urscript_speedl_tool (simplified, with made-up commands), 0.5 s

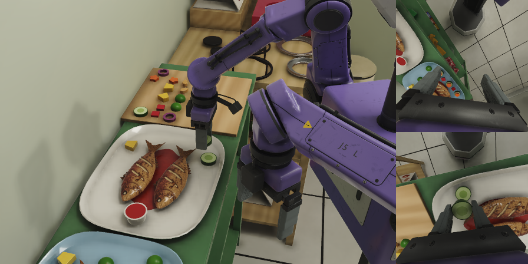R 15 768 973, 0 100 1, -26 1 -97, 45. L 113 578 532, 0 100 0, 56 0 -83, 94. Base. Camera 844, 0 61 79, 100 0 0

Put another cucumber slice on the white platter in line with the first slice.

right: speedl(in_tool([0.026, 0.176, 0.055, 0.00, 0.01, 0.02]), a=5)
right: rq_move(134)
left: speedl(in_tool([0.000, 0.000, 0.000, 0.00, 0.00, 0.00]), a=5)
left: rq_move(0)
set_base([0.000, 0.000, 0.000])
